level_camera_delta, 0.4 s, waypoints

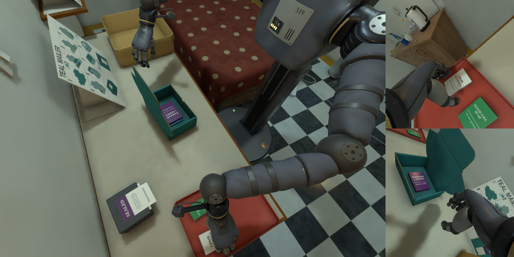R -178 547 644, 0 100 0, -35 0 -94, 44, tips 15 18 124, 21 76 125, 4 76 125, -13 77 121, -27 78 110. L 88 648 -25, 1 100 1, -33 -1 94, 66, tips 15 -6 125, 21 -87 126, 4 -87 125, -12 -88 122, -28 -90 109. Camera 1513, 3 88 48, 100 -3 0

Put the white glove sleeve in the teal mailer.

R500500500500500500501t500500500m500500500r500500500l500500500 L504503477499494500501t500500500i500501500m500500500r500501500l500500501
